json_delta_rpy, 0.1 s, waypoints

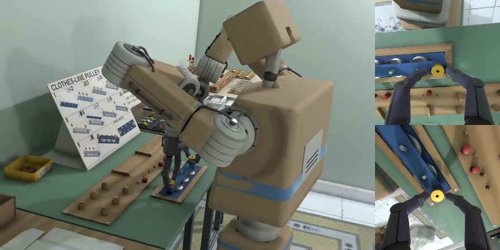R 297 -113 49, 0 0 -100, 90 -43 0, 34, tips 0 -25 146, 0 25 146. L 258 96 49, 0 0 -100, -16 99 0, 34, tips 0 25 146, 0 -25 147. Base. Camera -325 1147 635, 44 -84 -32, -87 -49 9

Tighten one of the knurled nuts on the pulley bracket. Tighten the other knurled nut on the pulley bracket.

{"right": {"position": {"x": -0.2, "y": 0.5, "z": -1.5}, "rotation": {"roll": 0.1, "pitch": 0.1, "yaw": 33.6}, "grip": 0.26, "thumb": {"thumb_x": 0.0, "thumb_y": -0.1, "thumb_z": -0.1}, "index": {"index_x": 0.0, "index_y": -0.6, "index_z": -0.5}}, "left": {"position": {"x": -0.2, "y": 0.6, "z": -1.0}, "rotation": {"roll": 0.1, "pitch": 0.0, "yaw": 33.3}, "thumb": {"thumb_x": 0.0, "thumb_y": -1.0, "thumb_z": 0.0}, "index": {"index_x": 0.0, "index_y": 0.3, "index_z": -0.1}}, "base": {"forward": 0.0, "left": 0.3, "turn_left": 0.0}}
